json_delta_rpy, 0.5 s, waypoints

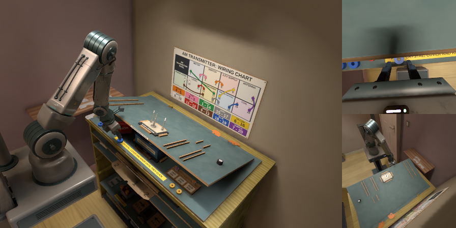R 426 148 882, 34 0 -94, 2 -100 0, 41. Base. Camera -61 -739 1700, 59 58 -56, 73 -68 7

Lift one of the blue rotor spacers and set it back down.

{"arm": {"position": {"x": 10.6, "y": 0.4, "z": -36.3}, "rotation": {"roll": 0.1, "pitch": -0.2, "yaw": 0.0}}}
